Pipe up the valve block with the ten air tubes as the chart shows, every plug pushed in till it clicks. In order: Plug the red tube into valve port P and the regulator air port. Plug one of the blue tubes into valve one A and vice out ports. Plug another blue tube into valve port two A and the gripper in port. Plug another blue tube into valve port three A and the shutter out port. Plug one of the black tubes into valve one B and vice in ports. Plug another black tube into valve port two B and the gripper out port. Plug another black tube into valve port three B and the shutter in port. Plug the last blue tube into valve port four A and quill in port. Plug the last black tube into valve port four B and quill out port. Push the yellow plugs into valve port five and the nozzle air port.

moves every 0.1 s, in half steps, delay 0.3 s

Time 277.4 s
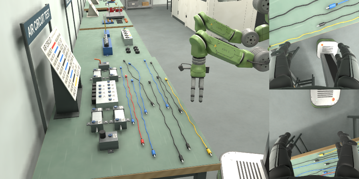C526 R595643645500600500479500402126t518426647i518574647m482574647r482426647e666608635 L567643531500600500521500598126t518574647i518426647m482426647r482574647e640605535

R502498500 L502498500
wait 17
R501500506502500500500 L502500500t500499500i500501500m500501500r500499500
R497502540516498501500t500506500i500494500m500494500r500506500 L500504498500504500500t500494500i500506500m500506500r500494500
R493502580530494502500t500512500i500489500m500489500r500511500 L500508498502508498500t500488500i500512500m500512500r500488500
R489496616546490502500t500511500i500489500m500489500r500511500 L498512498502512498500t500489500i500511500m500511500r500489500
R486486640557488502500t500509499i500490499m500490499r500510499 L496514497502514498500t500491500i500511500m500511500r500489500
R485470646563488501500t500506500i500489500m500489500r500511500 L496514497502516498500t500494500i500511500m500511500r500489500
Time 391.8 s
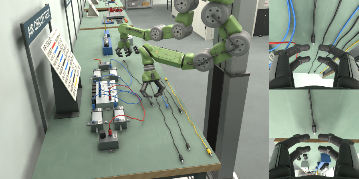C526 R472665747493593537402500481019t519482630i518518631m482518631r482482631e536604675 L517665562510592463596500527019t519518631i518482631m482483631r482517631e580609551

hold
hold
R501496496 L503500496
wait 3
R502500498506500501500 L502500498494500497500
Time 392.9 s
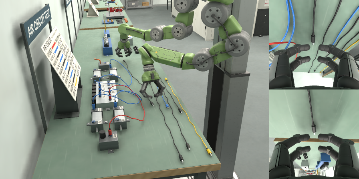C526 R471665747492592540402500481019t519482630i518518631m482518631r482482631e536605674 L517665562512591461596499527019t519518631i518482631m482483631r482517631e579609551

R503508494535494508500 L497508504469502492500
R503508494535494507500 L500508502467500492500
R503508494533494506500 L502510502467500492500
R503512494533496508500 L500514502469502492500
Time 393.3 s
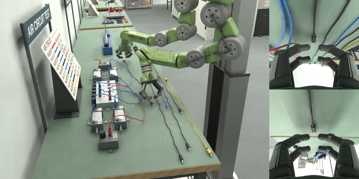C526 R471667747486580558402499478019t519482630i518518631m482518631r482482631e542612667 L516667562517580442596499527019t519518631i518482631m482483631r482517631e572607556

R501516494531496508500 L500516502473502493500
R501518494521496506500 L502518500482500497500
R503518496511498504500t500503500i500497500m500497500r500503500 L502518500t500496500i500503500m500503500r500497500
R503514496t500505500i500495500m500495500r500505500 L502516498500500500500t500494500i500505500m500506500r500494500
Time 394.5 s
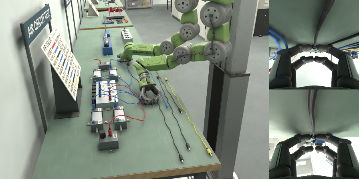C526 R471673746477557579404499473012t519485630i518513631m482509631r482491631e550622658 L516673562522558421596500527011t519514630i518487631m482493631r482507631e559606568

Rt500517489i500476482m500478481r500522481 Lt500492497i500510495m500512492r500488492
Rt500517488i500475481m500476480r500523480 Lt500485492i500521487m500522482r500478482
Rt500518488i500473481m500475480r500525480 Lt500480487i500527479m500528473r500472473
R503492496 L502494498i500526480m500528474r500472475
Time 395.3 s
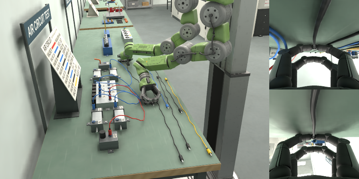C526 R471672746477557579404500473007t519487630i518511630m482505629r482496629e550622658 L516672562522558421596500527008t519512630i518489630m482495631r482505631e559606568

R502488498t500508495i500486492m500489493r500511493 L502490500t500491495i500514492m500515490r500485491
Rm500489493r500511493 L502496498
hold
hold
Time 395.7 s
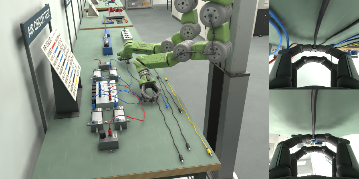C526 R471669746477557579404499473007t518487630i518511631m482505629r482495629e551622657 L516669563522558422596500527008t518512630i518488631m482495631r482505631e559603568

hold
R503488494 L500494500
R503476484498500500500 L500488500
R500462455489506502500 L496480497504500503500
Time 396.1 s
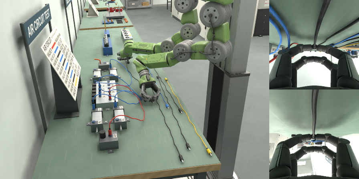C526 R471668746477557579404499473007t519487630i518511631m482505629r482495629e551622657 L516669562522558421596500527008t518512630i518488631m482495631r482505631e559602568

R497454426480512507500 L490472490509500506500
R493448403476516510500t500510494i500485491m500487492r500513492 L477458480519496510500
R492446391472518511500t500512493i500482489m500485490r500515490 L469446468524494511500
R490442386468518510500t499513492i500480486m500482488r500518487 L464442463528494513500
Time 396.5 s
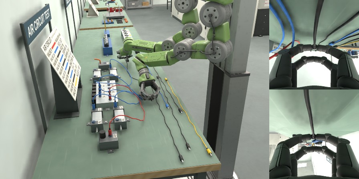C526 R471664742478560577403498474007t519487630i518511631m482505629r482495629e552620656 L515666563522559422596500527008t518512630i518488631m482495631r482505631e559601568

R491442384468518508500t499515490i500477484m500480485r500520485 L462444463530494516500t500490494i500516491m500517489r500483489
R491444384468520508500t500517489i500475481m500478483r500522482 L460446462530494516500t500490495i500515492m500516490r500484490e510502469
R490446386468520510500t501518487i500473479m500476480r500524480 L460450462528494513500t500491495e503510474
R490446386466518510500 L458456462528494513500e494514479
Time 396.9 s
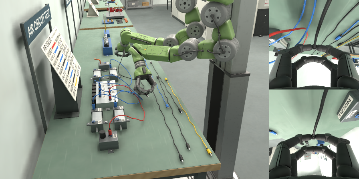C526 R469651716482574565402485490007t518487630i518511631m482505629r482495629e553616652 L508655556518575437595504531008t518512630i518488631m482495631r482505631e563598561

R491448384466518510500t499518487 L455462459530494516500e488512479
R490456380468520508500e480468488 L451468454530494516500e482508478
R490468376468520508500 L450472452530494516500e474508477
R490480376468518508500 L446478451530494516500t500490494i500516490m500517488r500483489e470504476
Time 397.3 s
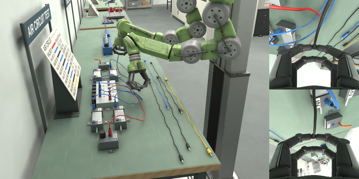C526 R467640691483586548403477507007t520488630i518511631m482505629r482495629e551609649 L498645549512589456593506537008t518512630i518488631m482495631r482505631e564600555

R491490374468518510500 L444482453530494516500
R491496374468518510500 L444488453530494516500t500488493i500519488m500520486r500481487
R491500374468518510500 L446492453530494516500t501486491i500521486m500522483r500478484
R489498374468518508500 L446496453530494516500t501485489i500524483m500524480r500476481
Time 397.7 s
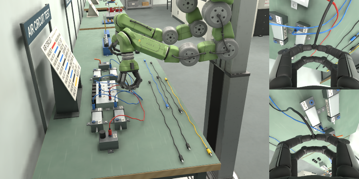C526 R465635664482594530407474526007t517488630i518511631m482505629r482495629e549602645 L486640539503597477590507543007t518512630i518488631m482495631r482505631e559601550

R489498372468518508500 L445502455528494515500t500483488i500526481m500526478r500474479
R489498374468518510500 L449508458526494515500t499482487i500528478m500528475r500472476
R491498374468516510500 L452512461526494515500
R491498374468516510500 L456514463524494515500
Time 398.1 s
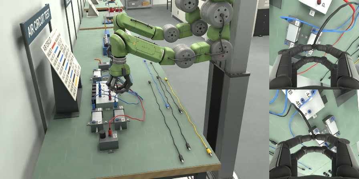C526 R462634637478597512414475544007t517488630i518511631m482505629r482495629e549598641 L473639529493600499587506549007t519512630i518488631m482495631r482505631e551600542

R491498374468518510500 L458518466524494515500m500528476
R489498374470518511500 L455520467524494513500
R490500376470518511500 L455522467524494513500
R490508386467516512500 L455522467524496515500
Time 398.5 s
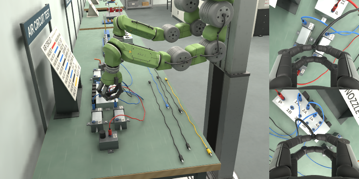C526 R460634609472596494422481559007t517488630i518511631m482505629r482495629e548596637 L462641521483597517584505553007t518512630i518488631m482495631r482505631e545600534

R491522403469516513500 L455522467524494515500
R496548432472516511500e503514492 L457518470522494512500e469500460
R499568463474514509500 L462516475520496512500
R503568486478512508500 L471514482515496509500
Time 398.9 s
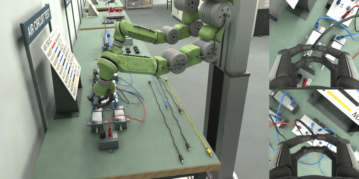C526 R457636583463590478431490572007t517488630i518511631m482505629r482495629e547598632 L451646513473590534582503557007t518512630i518488631m482495631r482505631e539600526

R502550498484508507500 L483508491509496506500
R502526502491504504500t502518487i499473478 L494502499
R504508503t502517488i499474480m500478482r500522482 Lt501483488i500526480m500527478r500474478
Rt501513492i498479486m500482488r500518487 Lt501486491i500522485m500522483r500478484
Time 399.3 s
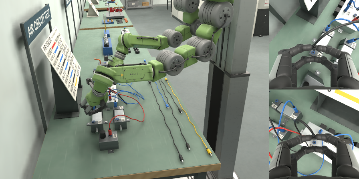C526 R456648575456584468439499579007t517488630i518511631m482505629r482495629e551603633 L443649508466583544580500560007t518512630i518488631m482495631r482505631e533598518

Rt499509495i498485490m500488492r500513492 Lt501490494i500516490m500517489r500483489
Ri498486491m500489493r500511493 Lt500491495i499515491m500516490r500485490
Ri498486491
Ri498486491
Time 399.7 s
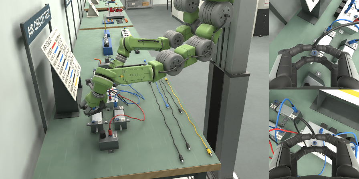C526 R456650575454582466440500580007t520488630i518511631m482505629r482495629e553605634 L443649507465582545580501560007t519512630i518488631m482495631r482505631e532598517

Ri499486491
Ri499486491 L502498502502500500500
Ri499486491
Ri499486491
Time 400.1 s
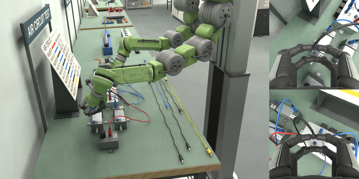C526 R456650575454582466440500580007t519488630i518511631m482505629r482495630e553605634 L443649507465582545580501560007t518512630i518488631m482495632r482505631e532598517

Ri499486491
Ri499486492
R501500504i499486492 L503498505
Ri499486491 L503498507
R501500504i499486491
Ri499486491
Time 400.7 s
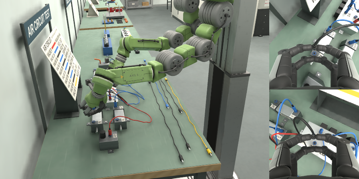C526 R456650575454582466440500580007t519488630i518511631m482505629r482495630e553605634 L443650507465582546580500560007t518512631i518488631m482495632r482505631e532598517

Ri499486492
Ri499486492
R505502505i499486492 L504500501
R509508508i499486492 L507508495
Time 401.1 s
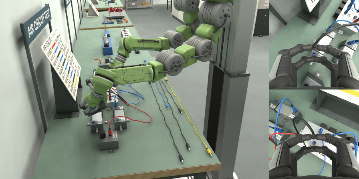C526 R456651576454582466440500580007t519488630i518511631m482505629r482495630e553605634 L443650508465582546580500560007t518512631i518488631m482495632r482505631e532598517

R514518513i499486492 L510518490
R516526515i499486491 L512528488
R512528512 L510530490
R509526508 L507526497
R504524503 L502520500
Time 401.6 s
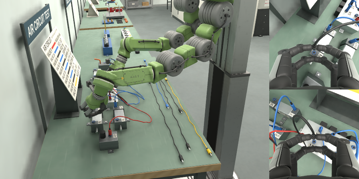C526 R458653577454582466440500580007t519488630i518511631m482505629r482495630e554606635 L444652507465582546580500560007t518512631i518488631m482495632r482505631e533599516

R502522502 L502522502
R502518502 L502518502
R502514502 L504514503
R502508500 L504506503
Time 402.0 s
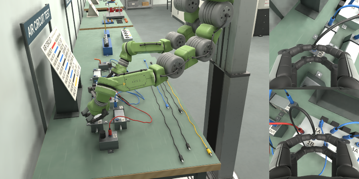C526 R459659578454582466440500580007t519488630i518511631m482505629r482495630e556608636 L445658505465582546580500560007t518512631i518488631m482495632r482505631e533601516

Rt500510493i499483489m500486491r500514490 Lt500489493i500517489m500518487r500482487
R502506502t500512492i499481487m500484489r500517488 L502504502t500487492i500520487m500521485r500479485
Rt500514491i499478485m500481487r500519486 Lt500486491i500522485m500523482r500477483
Rt499515490i499476483m500479484r500521484 Lt500484489i500525482m500525479r500475480
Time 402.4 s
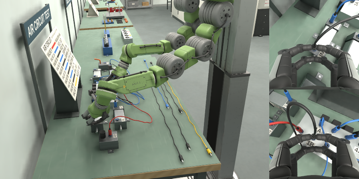C526 R459661578454582466440500580007t519488630i518511631m482505629r482495630e556609636 L445661505465582546580500560007t518512630i518488631m482495632r482505631e533602515

Rt499517488i499474480m500477482r500523481 Lt500482487i500527479m500527476r500473477
Rt499518488i499473479m500476481r500524480 Li500528478m500528475r500472476
Ri499473479
R502508502i499473479 L502506502
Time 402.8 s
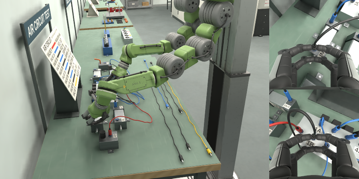C526 R459662578454582466440500580007t519488630i518511630m482505629r482495629e556609636 L445661505465582546580500560007t518512630i518488631m482495631r482505631e533602515

R502514502 L502512502
R501520504 L501518504
R502520502 L501520504
R502524502505500495500 L502522502495500495500
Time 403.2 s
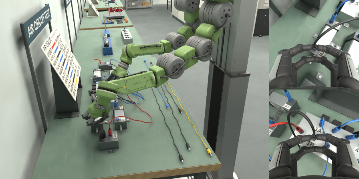C526 R459662578454582466440500580007t517488630i518511630m482505629r482495629e556609636 L445661505465582546580500560007t518512630i518488631m482495631r482505631e533602515

R502524502508500489500 L502524502490500490500
R501526504511500484500t501518488i499473480 L502524502484500487500
R503526505514500480500i499473480 L502524502483500485500
R503520505511500484500i499473480 L502524502486500487500
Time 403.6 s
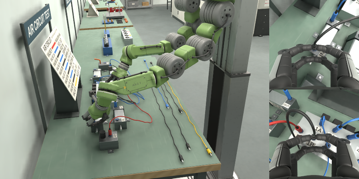C526 R459663578454582466440499580008t517488630i518511630m482505629r482495629e555609636 L445663505465582545580501560007t518512630i518488630m482495631r482505631e532601515

R503520505i498473480
Ri498473480
Ri498473480
Ri498473480
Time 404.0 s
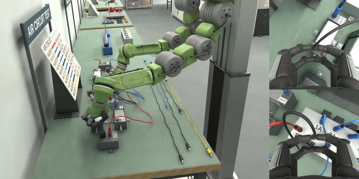C526 R459664578462588471440500580008t518488630i518511630m482505629r482495629e550607633 L445664505471589536580502560008t518512629i518489630m482495631r482505631e530600518

Ri498473480
Rt501517488i498474481m500477482r500523481 Li500526481m500527477r500473477
R503516505503500496500t501509495i499486492m500488492r500513492 L502514502t500491495i500514493m500515491r500485491
R502508502500500500500t499500500i500499500m500499500r500501500 L502508502498500500500t500501500i500501500m500501500r500499500
R500504500t499499500i500501500m500501500r500499500 L502504502i500499500m500499500r500501500
R502500500t499498500m500501500r500499500 L501500504500500500500t500502500m500499499r500501499
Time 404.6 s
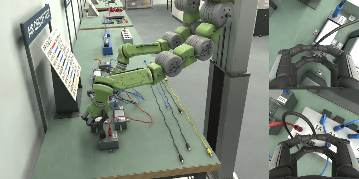C526 R459664578462588472440500580008t518488630i518511630m482505629r482495629e550607633 L445664505471589536580502560008t519512629i518488630m482495631r482505631e530600518

R502496502t500498500i500502500m500501499r500498499 L501494504t500502500i500498500m500499499r500501499
R504494503t500497500i500503500m500502499r500497499 L504492503t500503500i500497500m500498499r500502499
R506488503t500495501i500505500m500508500r500491500 L506486499t500506501i500494500m500491499r500509499
R511478506t501497501i500503500m500508501 L509478494t500503500i500496500m500491499
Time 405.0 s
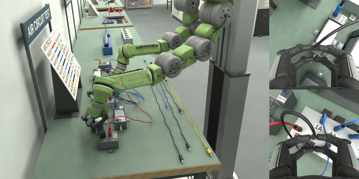C526 R459665578462588472440500580011t518486630i518513630m482507630r482493630e551607633 L445664505471589535580502560011t519514630i518487630m482493632r482507632e531601518

R516464511t501500500i500501500r500494501 L512466490t500500501i500499501r500507500
R517452515t500503500i500499500r500498501e513498508 L515450486t500497500m500497500r500503500
R516438513t500501500i500501500m500503500r500498500e507504505 L514434488t500499500i500500501m500498500r500502500
R511424508t500501500i500500501m500501500r500499500e496504499 L509424496t500499500m500499500r500501500
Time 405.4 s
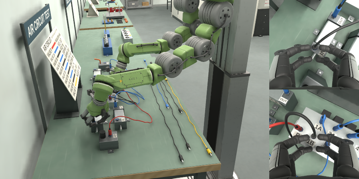C526 R460662579462588472440500580019t518481631i518517630m482513630r482486630e552606634 L445662504471589535580502560021t519520630i518483630m482486631r482513630e532601518

R503428505t500499500i500502500m500502500r500498500e487498494 L504430501t500501500i500499500m500499500r500502500
R500446502i500501500e485496493 L502446502m500499500
R500470502 L500468502r500501500
R502486500 L500486502
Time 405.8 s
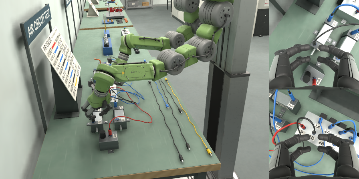C526 R463649581462588472440500580018t518483630i518517631m482517630r482483630e554606635 L448648502471589535580503560019t519518630i518483631m482483631r482517631e534597517

hold
L504498501
hold
hold
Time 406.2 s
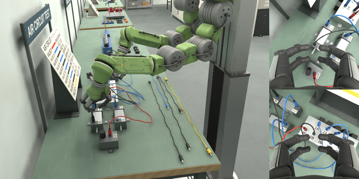C526 R463642581462588472440500580019t518482630i518518631m482518630r482482631e553605634 L447641502471589535580502560020t519518630i518482631m482482631r482518631e533593517

B499500500
L502498502 B490502499
B476504498
B462506497
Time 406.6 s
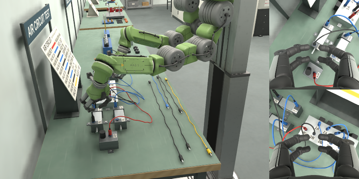C526 R463641581462588472440500580019t518482630i518518631m482518630r482482631e553605634 L448641501471589535580502560020t519518630i518482631m482482631r482518631e533593517

B451508496
B445509495
B444509495
B448509496
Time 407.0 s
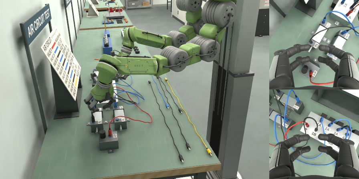C526 R470642582463589472440500580019t518482630i518518631m482518630r482482631e563605635 L455642502472589535580502559020t519518630i518482631m482482631r482518631e542593517

B458507497
B471505497
B487502498
hold
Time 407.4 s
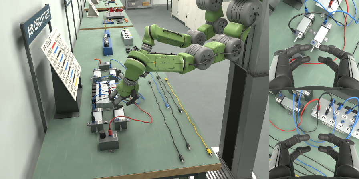C526 R497641583461588473441499581019t518482630i518518631m482518630r482482631e587605634 L480640504471589536581503558020t519518630i518482631m482482631r482518631e565593517

hold
hold
hold
hold
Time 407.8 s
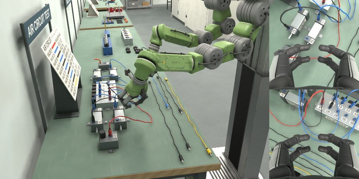C526 R504641583461588473442500581019t518482630i518518631m482518630r482482631e594605634 L487640504472589536581502558020t519518630i518482631m482482631r482518631e572593518

hold
hold
hold
hold
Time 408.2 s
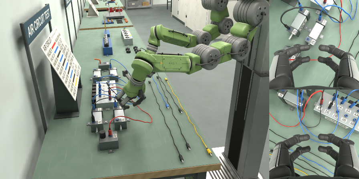C526 R503642583462588473442500581019t518482630i518518631m482518630r482482631e594605634 L486641504472589536582502558020t519518630i518482631m482482631r482518631e572593518

R505504529504494499500 L507502505498502500500
R513506561509490496500 L520502512494502497500
R519510595514484492500e510508522 L537506521489504496500
R521514620518478491500e510512524 L549510529483508493500
